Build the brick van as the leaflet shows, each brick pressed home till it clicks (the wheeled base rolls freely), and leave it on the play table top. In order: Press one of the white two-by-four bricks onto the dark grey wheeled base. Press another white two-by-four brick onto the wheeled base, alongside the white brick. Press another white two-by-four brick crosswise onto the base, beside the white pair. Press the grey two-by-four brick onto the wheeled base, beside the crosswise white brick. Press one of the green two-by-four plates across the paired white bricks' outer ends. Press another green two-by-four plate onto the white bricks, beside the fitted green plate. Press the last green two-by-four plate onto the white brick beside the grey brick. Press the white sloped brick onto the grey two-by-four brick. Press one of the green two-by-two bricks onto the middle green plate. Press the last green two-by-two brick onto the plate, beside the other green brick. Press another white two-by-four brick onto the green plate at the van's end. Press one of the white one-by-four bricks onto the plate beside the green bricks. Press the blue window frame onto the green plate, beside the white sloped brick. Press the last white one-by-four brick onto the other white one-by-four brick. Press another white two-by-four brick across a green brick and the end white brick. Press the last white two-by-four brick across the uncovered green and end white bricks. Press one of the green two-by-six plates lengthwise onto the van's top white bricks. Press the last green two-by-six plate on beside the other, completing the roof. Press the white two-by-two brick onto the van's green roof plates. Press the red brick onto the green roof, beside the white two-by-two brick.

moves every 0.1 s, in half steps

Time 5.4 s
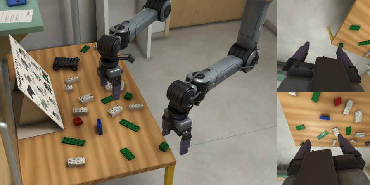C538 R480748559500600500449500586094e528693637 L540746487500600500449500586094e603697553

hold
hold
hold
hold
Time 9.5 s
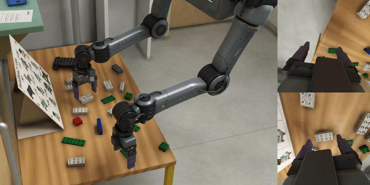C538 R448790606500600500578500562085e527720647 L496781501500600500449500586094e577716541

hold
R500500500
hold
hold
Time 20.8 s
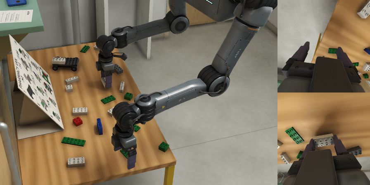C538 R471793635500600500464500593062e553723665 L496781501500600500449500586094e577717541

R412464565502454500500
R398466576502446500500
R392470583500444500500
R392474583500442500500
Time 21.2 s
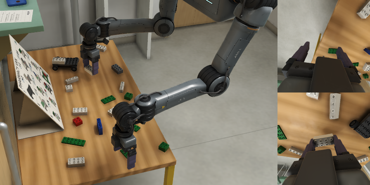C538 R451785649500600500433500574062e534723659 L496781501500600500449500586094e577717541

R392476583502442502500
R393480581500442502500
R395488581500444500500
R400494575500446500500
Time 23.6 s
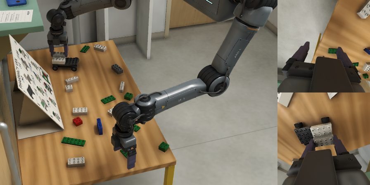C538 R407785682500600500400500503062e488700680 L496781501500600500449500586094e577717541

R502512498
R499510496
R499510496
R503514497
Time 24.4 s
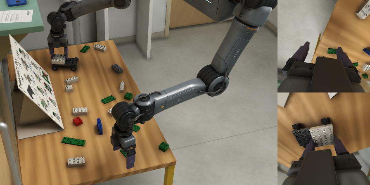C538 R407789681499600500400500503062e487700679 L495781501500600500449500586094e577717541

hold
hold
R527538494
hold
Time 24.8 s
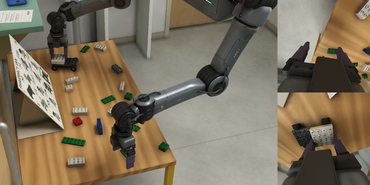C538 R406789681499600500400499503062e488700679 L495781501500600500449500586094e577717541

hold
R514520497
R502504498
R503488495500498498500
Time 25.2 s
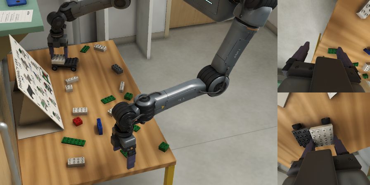C538 R406789681500600500400500503062e487699679 L496781501500600500449500586094e577717541

R510472488
R524466470500494500500
R544470451500490500500
R565476432500486500500
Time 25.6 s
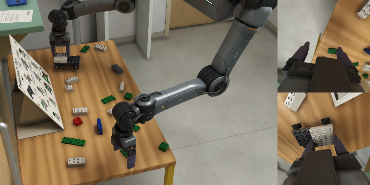C538 R412782675499600500400500498062e494706678 L496781501500600500449500586094e577717541

R575480424500486498500e571556443
R578486419500484498500
R580490417500484498500
R580496417500484498500
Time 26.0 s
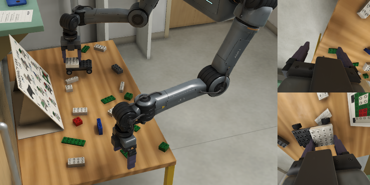C538 R429779657500600500401500486062e510717664 L496781501500600500449500586094e577717541

R578502417500484500500
R576508418500484500500
R573516422500484498500
R559524436500488498500
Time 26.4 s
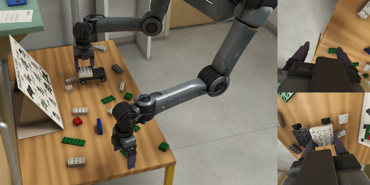C538 R446781640500600500403500474062e525721655 L496781501500600500449500586094e577717541

R546530449500492500500
R530532467498494500500
R518532482498496498500
R508522492
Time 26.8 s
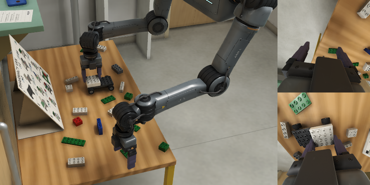C538 R453786632500600500405500470062e529722661 L496781501500600500449500586094e577717541

R501512496500498500500
R500506498
hold
hold
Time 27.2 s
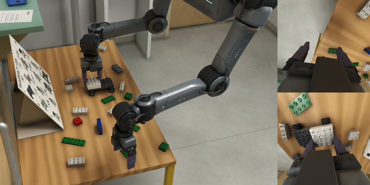C538 R454789631500600500405500469062e528722663 L496781501500600500449500586094e577717541

hold
R500502500500500500511
hold
hold
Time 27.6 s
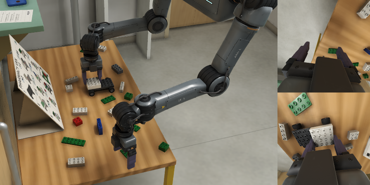C538 R454789631500600500405500469062e528722664 L496781501500600500449500586094e577717541

hold
hold
hold
hold
R500494500
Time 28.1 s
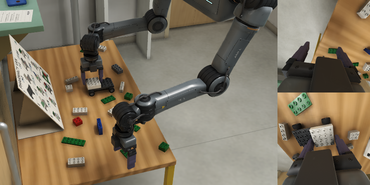C538 R454789631500600500405500469073e528722664 L496781501500600500449500586094e577717541

R500486500
R500480500
R500476500
R500476500
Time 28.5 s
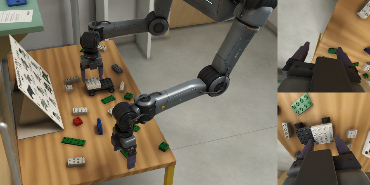C538 R454786631500600500405500469073e530722659 L496781501500600500449500586094e577717541

R500480500
R500486500
R500494500
hold
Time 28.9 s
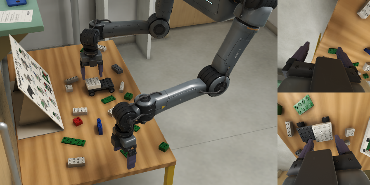C538 R454782631500600500405500469073e531722654 L496781501500600500449500586094e577717541

hold
B500499499
B500496491
B501492476
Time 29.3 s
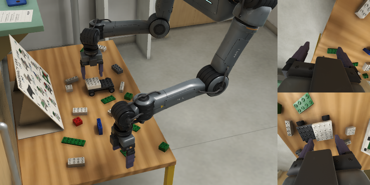C538 R454782634500600500404500470073e531722655 L494781503500600500450500587094e576717541

B501487460
B501482448
B501479439
B501477433
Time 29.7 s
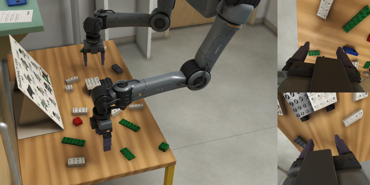C538 R455782663500600500401500487073e534722669 L472781527500600500466500594094e561717549

B500477431
B499478433
R502500500 B500480439
B501483449
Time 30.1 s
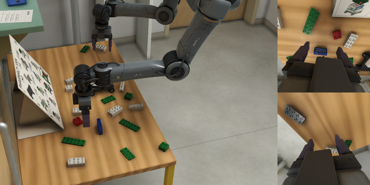C538 R463782696500600500400500507073e542722686 L453781560500600500485500599094e544717564

B501487462
B501492476
hold
hold
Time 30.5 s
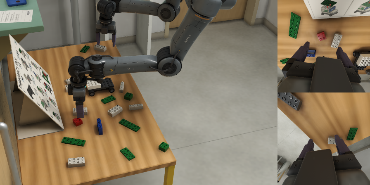C538 R466782706500600500401500513073e546722693 L448781571500600500491500600094e538717571

hold
hold
hold
hold
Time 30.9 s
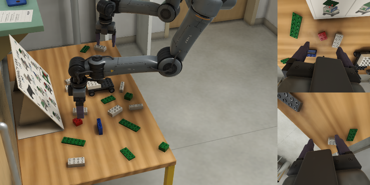C538 R466782705500600500401500513073e545722692 L448781569500600500491500600094e538717570

hold
hold
hold
L501502494500504500500
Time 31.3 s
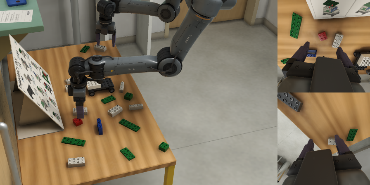C538 R466782705500600500401500513073e545722692 L448781569500600500491500600094e538717570

L500504482500512500491
L500508455500530500500
L500510428500550500500
L503512401500570500500
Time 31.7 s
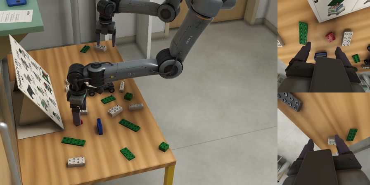C538 R466782705500600500401500513073e545722692 L448783560500600500514500599085e538717567

L501512383500582500500
L501514375500586500500
L501514377500586500500
L502514381500586500500
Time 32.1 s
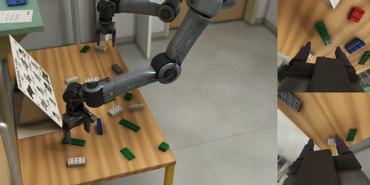C538 R466782705500600500401500513073e545722692 L448786533500600500571500571085e533713553

L503514387500582500500
L501514403500568502500
L502512424500554500500
L501510451500536500500
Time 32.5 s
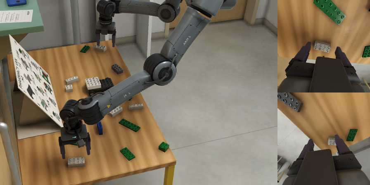C538 R466782705500600500401500513073e545722692 L449789510500600500598500521085e526703537

L500508471500520500500
L501506487500510500500
L501504496
L500502498
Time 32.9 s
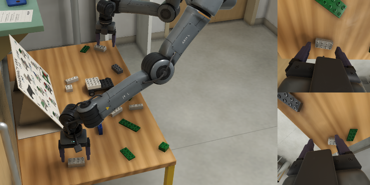C538 R466782705500600500401500513073e545722692 L449790508500600500599500514085e524700534

hold
hold
hold
hold
L500510502
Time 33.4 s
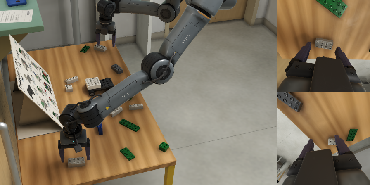C538 R466782705500600500401500513073e545722692 L449790508500600500599500514085e524700534

L500520502
L500524502
L498524500
L500520500
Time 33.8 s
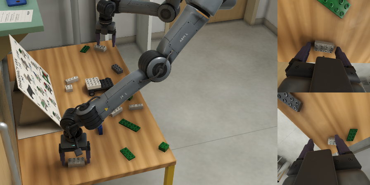C538 R466782705500600500401500513073e545722692 L449795508500600500599500515085e521698535

L500512500500500500465
hold
hold
hold
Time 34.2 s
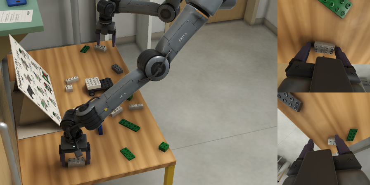C538 R466782705500600500401500513073e545722692 L449797508500600500599500514085e520697535

hold
hold
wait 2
L500498500
L503486503
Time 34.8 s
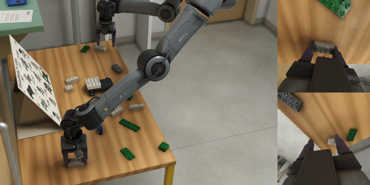C538 R466782705500600500401500513073e545722692 L449797508500600500599500514062e520697535

L508474508
L522476516
L536482525
L546490533
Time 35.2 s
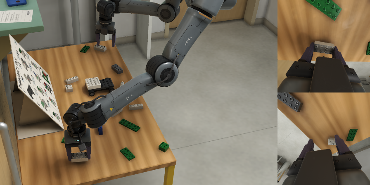C538 R466782705500600500401500513073e545722692 L454791511500600500599500515062e530705536

L551496536
L544500531e552538530
L534500523e540528524
L520502516500500500500
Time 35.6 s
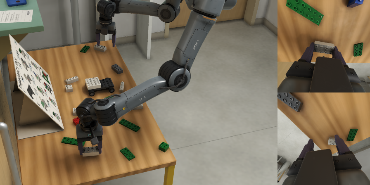C538 R466782705500600500401500513073e545723692 L463791518500600500599500515062e541713541

L510502506
hold
L500500502
hold
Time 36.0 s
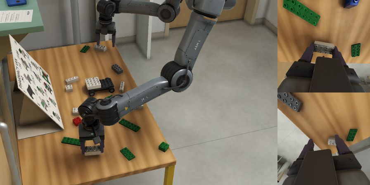C538 R466782705500600500401500513073e545723692 L464791519500600500599500514062e543714542

L500500500
B500499501
B501491510
B504476526
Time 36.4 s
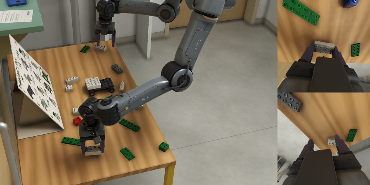C538 R465782704500600500401500512073e544723693 L466791518500600500599500516062e543714543

B506461541
B508452550
B508451552
B508456547
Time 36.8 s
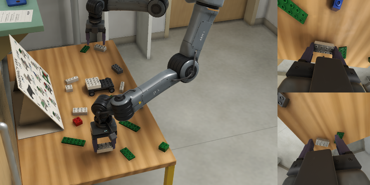C538 R452782708500600500400500499073e531723707 L476791523500600500596500527062e551714558

B505468535
B502484517
hold
hold
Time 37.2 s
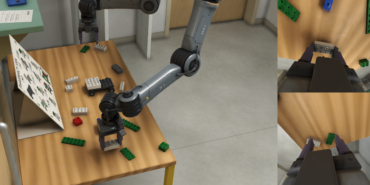C538 R443782708500600500400500491073e523723713 L482791527500600500593500536062e554714566

hold
hold
hold
hold
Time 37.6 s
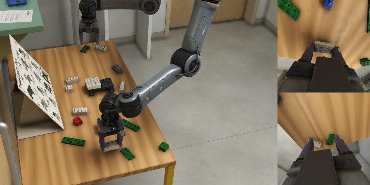C538 R444782708500600500400500491073e524723712 L482791526500600500593500536062e554714565

hold
R503502495500504500500 L499494506500498500500
R510504490500508500511 L498488519500492500500
R529506475500520500500 L493482544500482500500
